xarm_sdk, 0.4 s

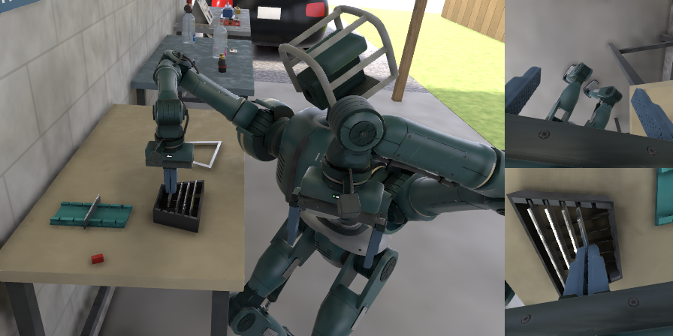R 373 -210 81, -3 -4 -100, 77 -64 0, 2. L 395 299 241, 0 0 -100, 47 -88 0, 110. Base. Camera 845 588 656, -60 -64 -48, -75 65 7
right.set_servo_cartesian([373.2, -209.6, 81.2, 179.9, 3.0, 50.4])
right.set_gripper_position(15)
left.set_servo_cartesian([395.5, 299.5, 241.5, 180.0, 0.0, 28.0])
left.set_gripper_position(850)
base.move(0.0, 0.0, 0.0)

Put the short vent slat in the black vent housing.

right.set_servo_cartesian([373.2, -209.3, 75.9, 180.0, 2.9, 50.4])
right.set_gripper_position(0)
left.set_servo_cartesian([395.4, 299.6, 241.4, 180.0, 0.0, 28.0])
base.move(-0.1, 0.1, 0.0)
